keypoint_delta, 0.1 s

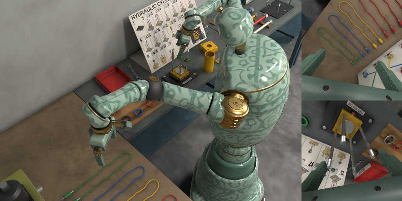R 114 1071 1368, -30 95 0, -4 -1 -100, 110. L -187 922 630, 0 100 0, -26 0 -97, 110. Base. Camera 1271, -3 73 68, 100 4 0

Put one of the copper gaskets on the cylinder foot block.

R464468493517506498494500500 L500500500 B500500500
